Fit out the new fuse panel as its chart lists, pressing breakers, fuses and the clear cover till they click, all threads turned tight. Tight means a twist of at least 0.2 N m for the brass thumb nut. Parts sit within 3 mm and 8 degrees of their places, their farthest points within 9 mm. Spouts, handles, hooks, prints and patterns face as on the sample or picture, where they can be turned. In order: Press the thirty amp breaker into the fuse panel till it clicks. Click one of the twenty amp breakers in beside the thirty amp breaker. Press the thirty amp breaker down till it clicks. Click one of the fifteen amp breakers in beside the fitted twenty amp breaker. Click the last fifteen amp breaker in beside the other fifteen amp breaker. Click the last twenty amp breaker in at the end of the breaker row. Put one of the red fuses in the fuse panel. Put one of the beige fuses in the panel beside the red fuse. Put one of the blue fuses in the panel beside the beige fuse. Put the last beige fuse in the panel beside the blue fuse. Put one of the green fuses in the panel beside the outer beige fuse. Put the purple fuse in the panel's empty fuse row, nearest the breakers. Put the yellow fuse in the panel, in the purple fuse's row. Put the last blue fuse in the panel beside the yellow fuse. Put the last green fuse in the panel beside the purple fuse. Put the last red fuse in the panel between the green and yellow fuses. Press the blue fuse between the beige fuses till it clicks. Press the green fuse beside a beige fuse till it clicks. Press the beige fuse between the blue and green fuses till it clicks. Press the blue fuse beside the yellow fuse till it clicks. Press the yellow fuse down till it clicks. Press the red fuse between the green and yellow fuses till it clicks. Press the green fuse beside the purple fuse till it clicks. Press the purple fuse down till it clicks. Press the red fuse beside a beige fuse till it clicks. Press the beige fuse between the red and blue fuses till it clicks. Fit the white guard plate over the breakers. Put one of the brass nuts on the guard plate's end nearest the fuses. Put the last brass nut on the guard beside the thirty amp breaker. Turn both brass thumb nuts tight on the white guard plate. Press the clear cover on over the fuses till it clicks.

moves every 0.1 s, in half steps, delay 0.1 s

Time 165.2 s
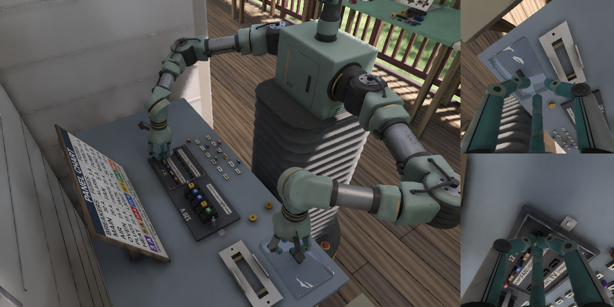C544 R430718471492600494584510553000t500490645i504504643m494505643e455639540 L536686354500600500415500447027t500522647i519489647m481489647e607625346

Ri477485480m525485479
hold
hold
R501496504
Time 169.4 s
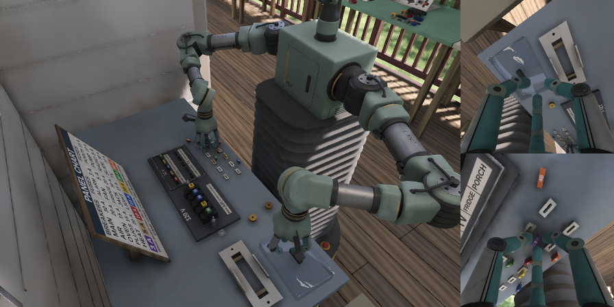C544 R475720492501600500574500567020t500482647i515509647m484509646e459642558 L537686355500600500415500447027t500522647i519489647m481489647e607625346

hold
Rt500504500i497497500m503499500
Rt500505500i496497500m504498500
Rt500505500i496497500
Rt500505500i495497500m504498500
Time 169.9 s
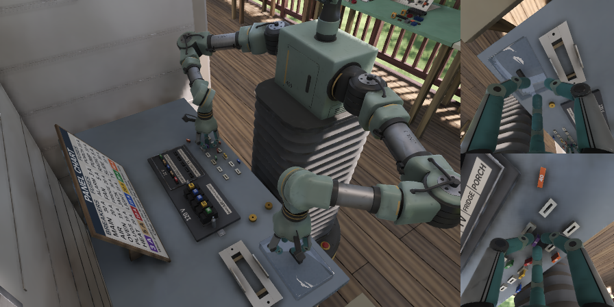C544 R475721492500600500574500567014t500486647i513507647m487508646e459642558 L537686355500600500415500447027t500522647i519489647m481489647e607625346

R501500502t500505500i495497500m504498500
Rt500501500i499499500m500499500
Rt500503498i496497497m504497498
Rt500506496i492495494m508495495
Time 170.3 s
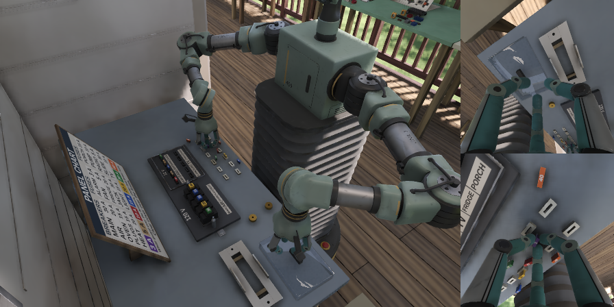C544 R475721492500600500574500567010t500488647i510506647m488507647e459642558 L537686355500600500415500447027t500522647i519489647m481489647e607625346

Rt500509495i490494493m510493494
Ri492494495
Rt500509496i495494497m505494497
hold
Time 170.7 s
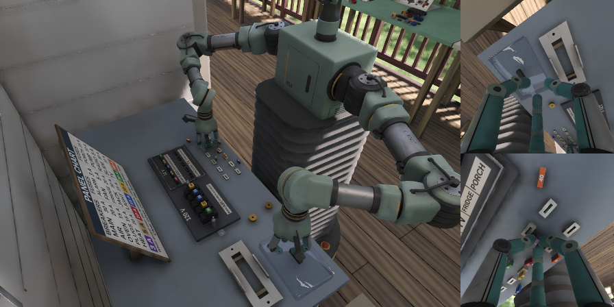C544 R475721492500600500574500567004t500489646i506505645m492506645e459642558 L537686355500600500415500447027t500522647i519489647m481489647e607625346

R501492502i495493497
R500472494
R495450481499502503500
R485444444497506503500i496493496m504493496
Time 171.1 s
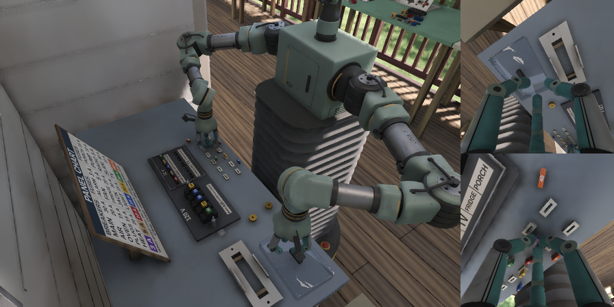C544 R475719492500600500574500567004t500489646i506505645m492506645e459641558 L537686355500600500415500447027t500522647i519489647m481489647e607625346

R473452406496512506500
R464470372496516506500
R460484355494518507500e483498370
R458494349495518508500
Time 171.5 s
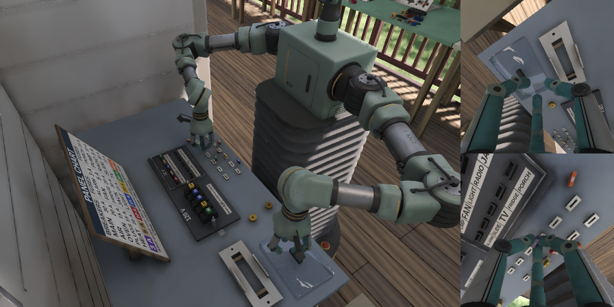C544 R470712477498600498578503562003t500489647i506505645m492505645e456639548 L537686355500600500415500447027t500522647i519489647m481489647e607625346

R460500355493516509500i497493497
R468506382495514508500
R477514412496510506500
R488512451497506503500t500510495i498493497m503493497
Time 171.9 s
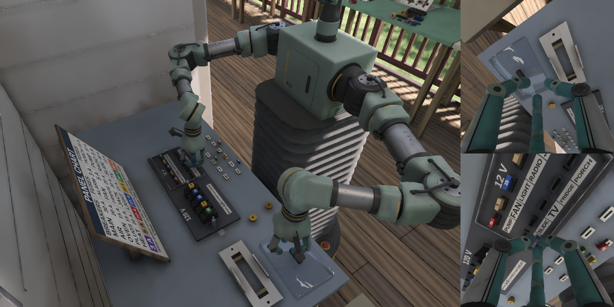C544 R464713454493600496583508555003t500489647i507505645m492505645e455639527 L537686354500600500415500447027t500522647i519489647m481489647e607625346

hold
R498502494
hold
hold
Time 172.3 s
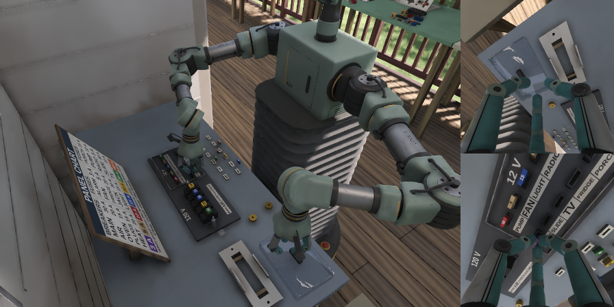C544 R462714450492600495584509553004t500489647i507505645m492505645e456641521 L537686355500600500415500447027t500522647i519489647m481489647e607625346

hold
Rt500518489i490487492m510488492
R499500503t500525483i480482483m520483483
R500506504t500528481i478481480m522482480
R500516504t500527481
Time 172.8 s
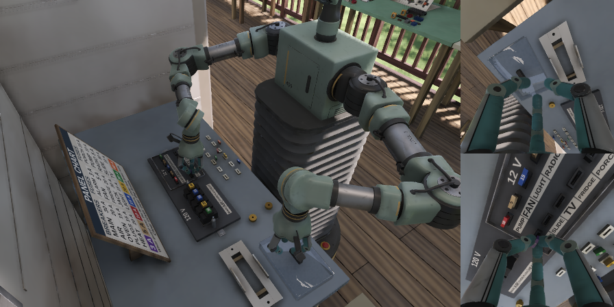C544 R462715450492600495584509553001t500489646i506504644m494504644e456641521 L537686355500600500415500447027t500522647i519489647m481489647e607625346

R501524504t500526482i480481481m520482481
R501528504
R504526505
R504528505
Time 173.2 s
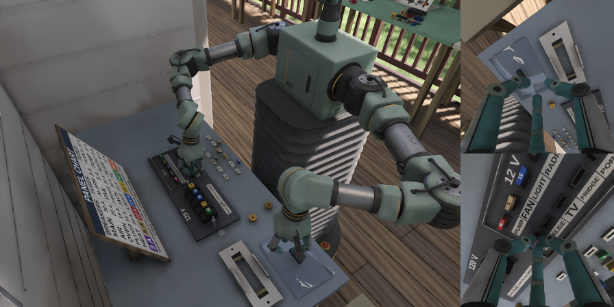C544 R462717450492600495584510553000t500490646i505504644m494504643e456643521 L537686355499600500415500447027t500522647i519489647m481489647e607625346

R504526505i481481482m519483483
R502522506t500524484i475485478m524486479
R501506504
R499494503
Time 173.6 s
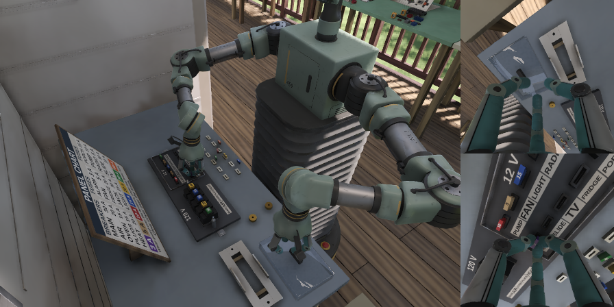C544 R462718450491599494584510553000t500489645i505504643m494504643e456643521 L537686355499600500415499447027t500522647i519489647m481489647e607625346

R501490502
hold
hold
Rt500524485
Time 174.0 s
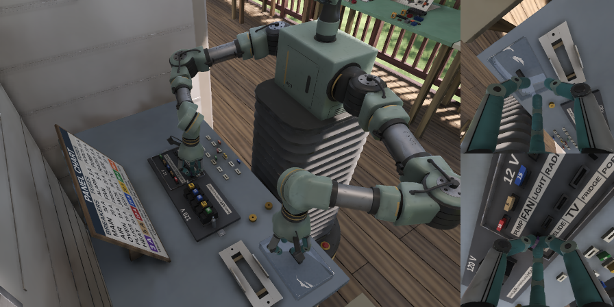C544 R462718450492600495584509553000t500490645i505504644m494505643e456643521 L536686354500600500415500447027t500522647i519489647m481489647e607625346

hold
hold
Rt500513493i486491490m513492491
Rt500500499i499500500m500499500
Rt500498500i501501500m499500500
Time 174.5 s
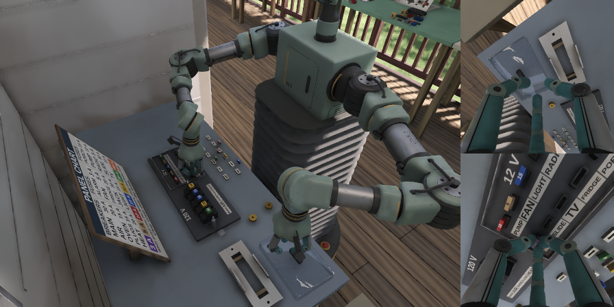C544 R462717450492600495584509553001t500489646i505505644m494505644e456643521 L537686355500600500415500447027t500522647i519489647m481489647e607625346

Rt500498500i502501500m498501500
Rt500498499i502501499m497501499
Rt500498499i503501499
Rt500498499m498501499
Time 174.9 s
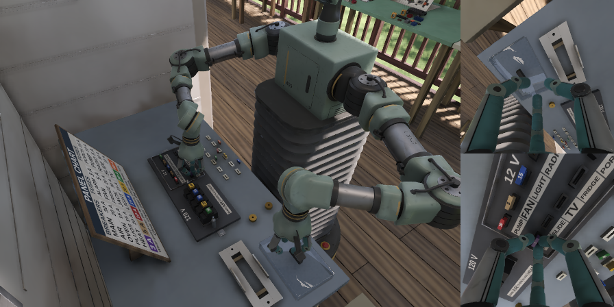C544 R462717450492600495584509553008t500486646i508507644m491507644e456643521 L537686355500600500415500447027t500522647i519489647m481489647e607625346

Rt500499500
R500492504
R501478504
R508466510503502497500
R523462521508502488500t500499500i502501501m498500501
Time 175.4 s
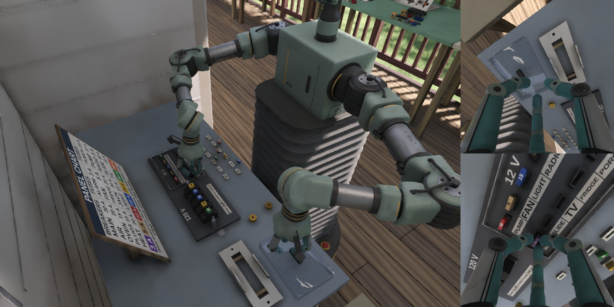C544 R462716450492600495584509553011t500484645i510507644m490508643e456642521 L537686355500600500415500447027t500522647i519489647m481489647e607625346

R546466542509502484500t500498501i504501502m497501502
R574478566508500486500i505502502m496501503
R596486583t500498501m496501502
R607494596i503501501
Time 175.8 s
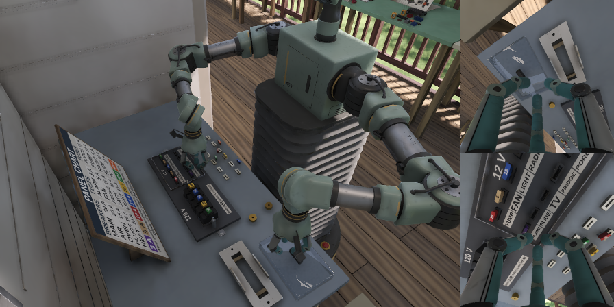C544 R468711455499600499585502552016t500483646i513508645m487508645e455639524 L537686354500600500415500447027t500522647i519489647m481489647e607625346

R612498597501502497500
R609506595
R593516582
R568530560
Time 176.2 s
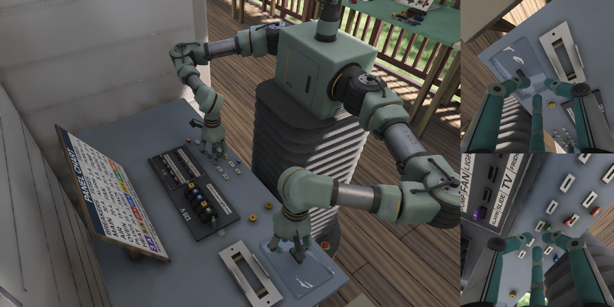C544 R485711470500600500585500552020t500482647i515509646m485509646e455641532 L537686355500600500415500447027t500522647i519489647m481489647e607625346

R542532537
R520524520
hold
hold
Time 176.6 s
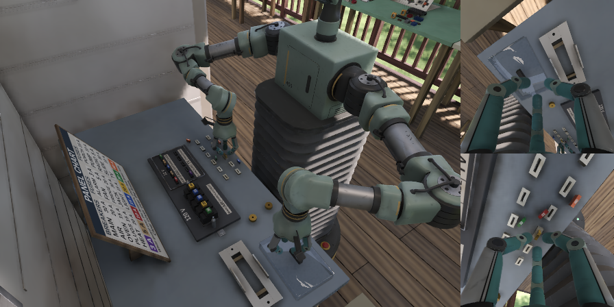C544 R494715477500600500586500552020t500482647i515509646m485509646e456646535 L537686355500600500415500447027t500522647i519489647m481489647e607625346

hold
hold
R501506502
R503516501500498500500
R503524501500496500500
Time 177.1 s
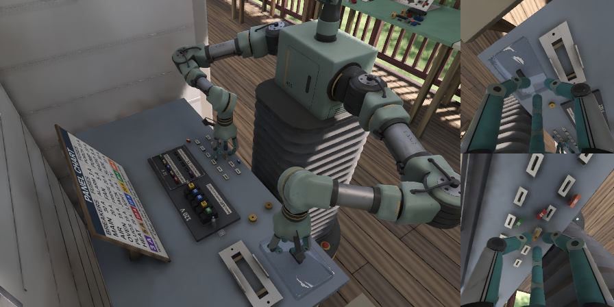C544 R494717478500600500586500552020t500482647i515509646m485509646e456646536 L537686355500600500415500447027t500522647i519489647m481489647e607625346

R503524501
R503516503
R501508504
R501502502
